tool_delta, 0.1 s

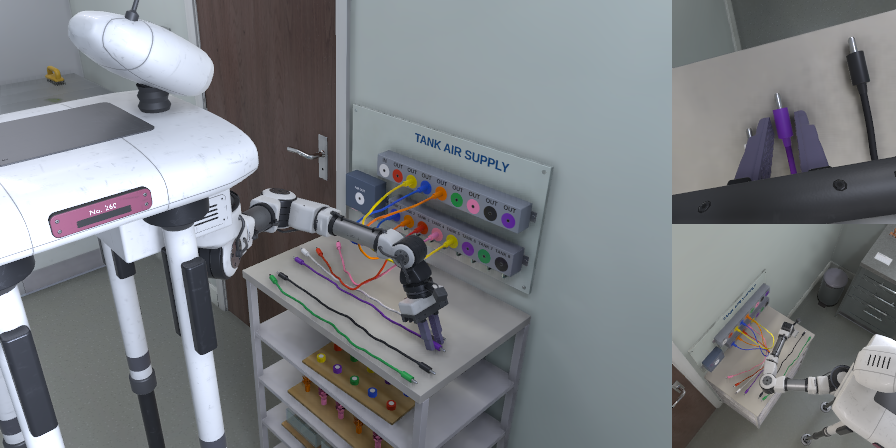R 226 908 1118, 28 91 -29, -75 1 -67, 22. Base. Camera 924, 0 47 88, 100 0 0

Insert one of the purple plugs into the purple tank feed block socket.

R500500500500500500478 B500500500
